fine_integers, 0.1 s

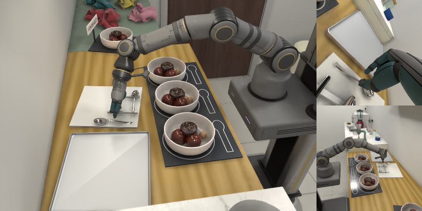R 648 68 52, 22 4 -97, 31 94 11, 7, tips 13 25 105, 13 54 106, 5 36 62. Base. Camera 623 815 697, -12 -76 -64, -99 16 0
64822,6767,5222,4786,28855,1185,711,1265,2527,10466,1322,5370,10570,514,3627,6206,0,0,0

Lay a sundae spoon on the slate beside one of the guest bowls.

65682,6422,5014,4936,28690,1244,776,1278,2501,10495,1314,5398,10576,505,3619,6137,3,-7,0
